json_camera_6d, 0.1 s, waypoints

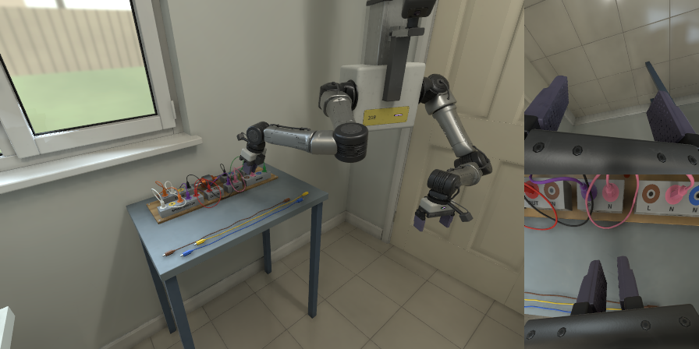R -52 -22 1071, -24 76 61, 65 -33 68, 17. L 619 181 955, 5 90 43, -99 11 -12, 94. Base. Camera 1371, -5 -90 -43
{"right": {"position": [-0.052, -0.022, 1.071], "rotation": [-0.717, -0.560, 0.416, 0.654, -0.334, 0.678], "gripper": 0.017}, "left": {"position": [0.619, 0.181, 0.955], "rotation": [0.153, 0.419, -0.895, -0.987, 0.113, -0.116], "gripper": 0.094}, "base": [0.000, 0.000, 0.000]}

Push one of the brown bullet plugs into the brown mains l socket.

{"right": {"position": [-0.023, -0.019, 1.050], "rotation": [-0.926, -0.184, 0.330, 0.377, -0.405, 0.833], "gripper": 0.017}, "left": {"position": [0.618, 0.181, 0.956], "rotation": [0.153, 0.419, -0.895, -0.987, 0.112, -0.116], "gripper": 0.094}, "base": [0.000, 0.000, 0.000]}
